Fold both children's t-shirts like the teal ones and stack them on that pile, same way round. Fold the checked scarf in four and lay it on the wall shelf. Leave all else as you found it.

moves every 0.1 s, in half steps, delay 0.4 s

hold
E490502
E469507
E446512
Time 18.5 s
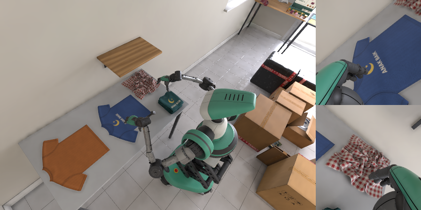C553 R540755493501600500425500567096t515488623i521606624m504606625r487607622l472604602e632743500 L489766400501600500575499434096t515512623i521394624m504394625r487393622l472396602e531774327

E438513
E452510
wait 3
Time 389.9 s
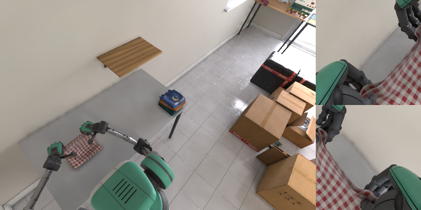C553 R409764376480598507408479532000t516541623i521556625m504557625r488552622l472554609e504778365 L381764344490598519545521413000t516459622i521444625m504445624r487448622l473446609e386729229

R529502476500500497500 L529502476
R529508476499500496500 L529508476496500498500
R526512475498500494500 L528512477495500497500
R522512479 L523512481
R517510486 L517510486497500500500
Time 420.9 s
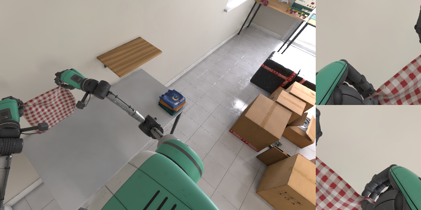C553 R407647382433570526435429526002t515542622i521559625m504560624r488556621l473558610e513694362 L378647349466570563534572439000t516464625i521449626m505448625r487453622l473451610e402674231

B510451497
B510447497
B511443497
B512439496
B512437496
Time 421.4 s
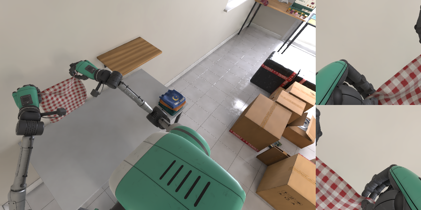C553 R420647403434570526435429526002t515542622i521559624m504560624r488556621l473558610e526694384 L390647370466570563533571438000t516464625i521449626m505448625r487453622l473451610e414674254

B512435496
B512433496
B513432496
B513433496
B513434496
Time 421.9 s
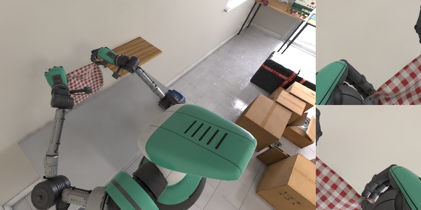C553 R438648434434570527436429527002t515542622i521559625m504560624r488556621l473558610e545694413 L408648401467570563532571438000t516464625i521449626m505448625r487453622l473451610e431674285

B512435495
B512437496
B511440496
B511443496
B510447497
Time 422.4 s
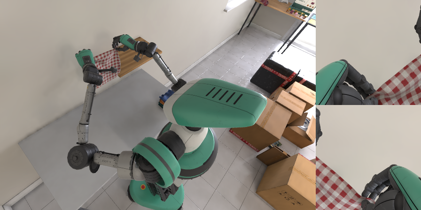C553 R457648464434570528436428528002t515542622i521559625m504560624r488556621l473558610e561694439 L427648433468570564531571437000t516464625i521449626m505448625r487453622l473451610e446674312

B509452497
B508457497
B507463498
B506469498
B505475498
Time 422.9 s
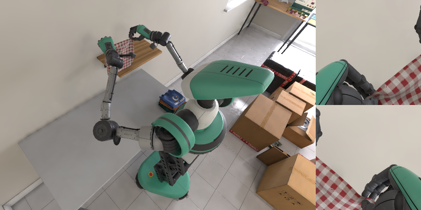C553 R477648494435570529437428529002t515542622i521559625m504560624r488556621l473558610e580694467 L446647463469570564530571437000t516464625i521449626m505448625r487453622l473451610e463674342

B504481499
B502488500
hold
hold
hold
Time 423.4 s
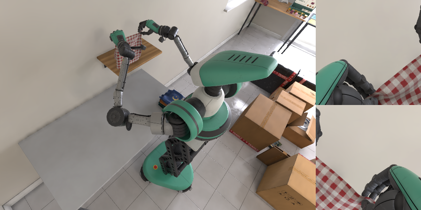C553 R489648512435570529437428530002t515542622i521559624m504560624r488556621l473558610e593694485 L458647481470570564530571436000t516464625i521449626m505448625r487453622l473451610e474674361

hold
hold
hold
hold
hold
